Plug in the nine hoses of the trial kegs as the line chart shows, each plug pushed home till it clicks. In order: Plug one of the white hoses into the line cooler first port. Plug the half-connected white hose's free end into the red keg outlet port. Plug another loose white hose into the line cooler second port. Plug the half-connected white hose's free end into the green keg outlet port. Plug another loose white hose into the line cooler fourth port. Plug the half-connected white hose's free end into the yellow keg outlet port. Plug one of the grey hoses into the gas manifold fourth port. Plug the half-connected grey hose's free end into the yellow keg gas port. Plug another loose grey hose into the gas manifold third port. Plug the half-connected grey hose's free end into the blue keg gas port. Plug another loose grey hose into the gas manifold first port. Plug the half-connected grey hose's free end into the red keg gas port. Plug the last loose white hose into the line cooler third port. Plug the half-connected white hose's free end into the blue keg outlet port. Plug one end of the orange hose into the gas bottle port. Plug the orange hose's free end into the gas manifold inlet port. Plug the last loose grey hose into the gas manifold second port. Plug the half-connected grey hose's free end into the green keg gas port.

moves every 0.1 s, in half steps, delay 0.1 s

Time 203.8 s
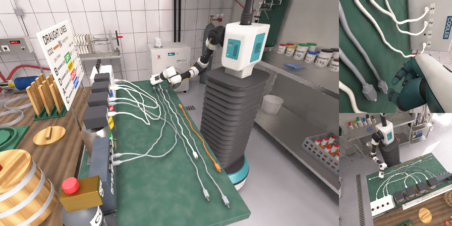C535 R467655578479572566404500471002t516535622i516559623m506543572r490540564l479539558e564625600

R502516499
hold
hold
hold
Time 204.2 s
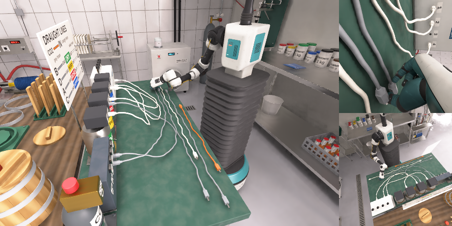C535 R467660578479572566404500471012t515528624i515565625m506544574r490540566l479539559e566626598

R499498498t500505500i500496500
hold
hold
Rt500499500
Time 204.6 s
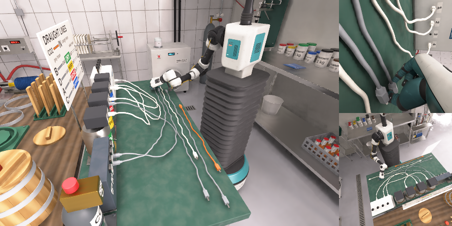C535 R467660578479572566404500471007t514531624i515563625m506544574r490540566l479539559e566626598

Rt502511497i502489497m500500498r500500498l500500499
Rt503522492i504479492m500500497r500500497l500500497
Rt503519493i503483493m500500497l501500497
Rt503519493i503482493m500500497r500500497
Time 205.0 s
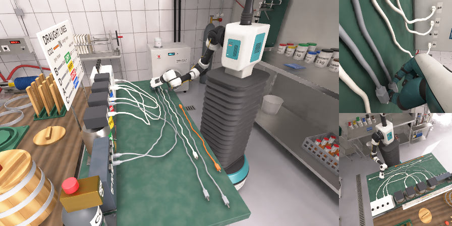C535 R467660578479572566404500471005t515533624i516561625m506544573r490540565l479539558e566626598

Rt503521493i503480492m500500497r500500497l501501498
Ri503479492m500500497l500500498
R501496497t503523491i503477490m500500497r500500497l500500498
R501488497t503525490i504475489m500500497l500500498
